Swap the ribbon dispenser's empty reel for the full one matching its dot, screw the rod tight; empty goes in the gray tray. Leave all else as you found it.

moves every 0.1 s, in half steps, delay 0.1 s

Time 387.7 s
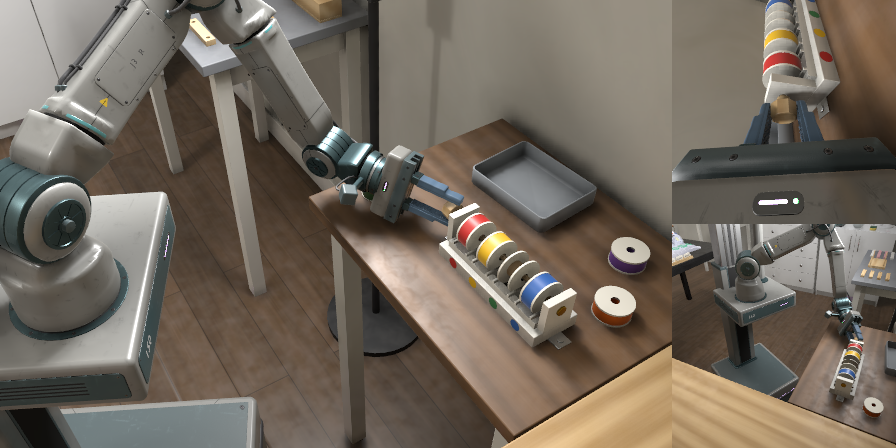C543 R541690456587516453474595485030e446605488

R500500500478500538500
R500502500469500553500
R500502500464500564500
R497502500462500568500e531460447
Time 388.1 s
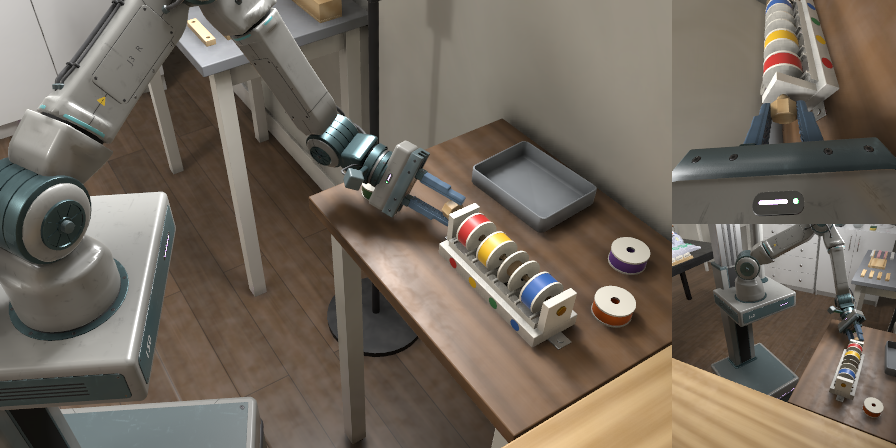C543 R541691456581530449452583472030e446599483

R497502500461500569500
R497502500461500569500
R497500500458500573500e554510455
R494500499455500578500
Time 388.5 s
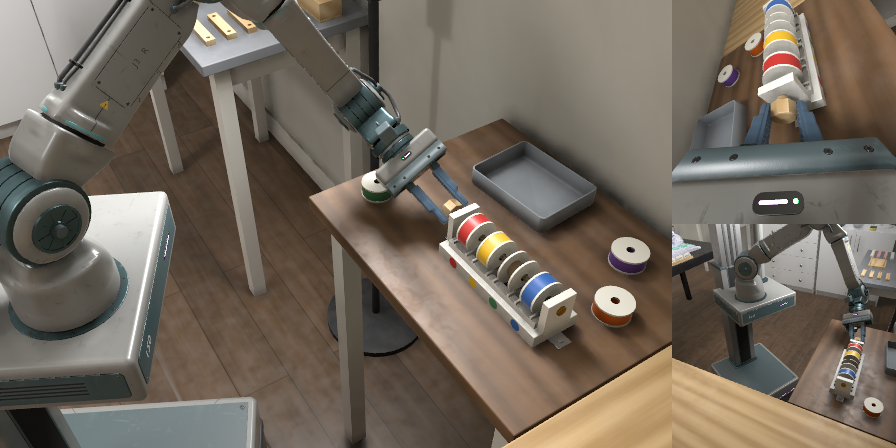C543 R541691456560550437420538454030e454593473

R494500499454500584500
R494500499450502589500
R493498500448502590500
R494498502448500590500
